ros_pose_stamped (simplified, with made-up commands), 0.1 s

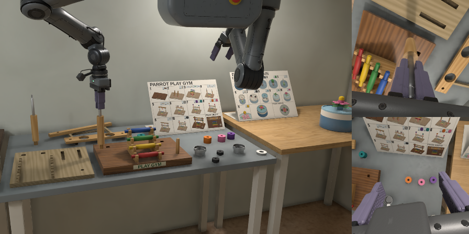R 408 -257 435, 47 17 -87, 34 -94 0, 94. L 318 330 241, 0 0 -100, 95 30 0, 11. Base. Camera -1145 481 615, 91 -30 -28, -31 -95 3
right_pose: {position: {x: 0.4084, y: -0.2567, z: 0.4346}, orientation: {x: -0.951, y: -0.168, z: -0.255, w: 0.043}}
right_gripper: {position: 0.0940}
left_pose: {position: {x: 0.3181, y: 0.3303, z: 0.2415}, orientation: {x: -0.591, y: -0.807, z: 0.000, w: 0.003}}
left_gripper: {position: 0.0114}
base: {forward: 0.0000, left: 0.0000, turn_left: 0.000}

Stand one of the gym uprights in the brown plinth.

right_pose: {position: {x: 0.4085, y: -0.2567, z: 0.4349}, orientation: {x: -0.951, y: -0.168, z: -0.255, w: 0.044}}
left_pose: {position: {x: 0.3559, y: 0.3042, z: 0.2401}, orientation: {x: -0.573, y: -0.819, z: -0.002, w: 0.000}}
left_gripper: {position: 0.0000}
base: {forward: 0.0000, left: -0.0001, turn_left: 0.000}
